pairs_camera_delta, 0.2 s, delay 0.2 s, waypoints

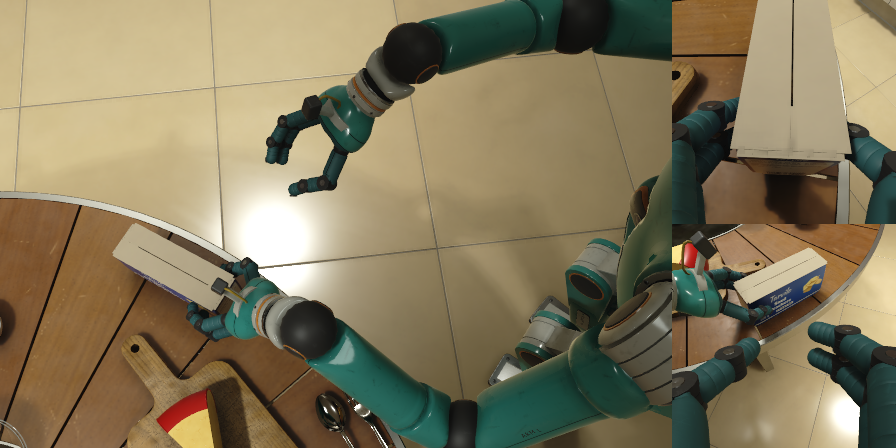R -65 -73 915, -67 57 48, -47 -82 32, 37, tips 0 -27 146, 12 26 146, -12 26 146. L -187 105 1009, -65 -12 75, 48 -82 29, 56, tips 0 40 146, 12 -33 147, -12 -33 147. Camera 1043, -1 -35 -94

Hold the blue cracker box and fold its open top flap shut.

R: position x=+0 y=+0 z=+0 rotation rx=-0.1 ry=-0.4 rz=+0.1 grip=-1 thumb thumb_x=+0 thumb_y=+1 thumb_z=+0 index index_x=+0 index_y=+0 index_z=+0 middle middle_x=+0 middle_y=+0 middle_z=+0 | L: position x=-1 y=+4 z=+8 rotation rx=+0.0 ry=-0.1 rz=+0.1 grip=-14 thumb thumb_x=+0 thumb_y=-12 thumb_z=-1 index index_x=+0 index_y=+9 index_z=-2 middle middle_x=+0 middle_y=+9 middle_z=-1
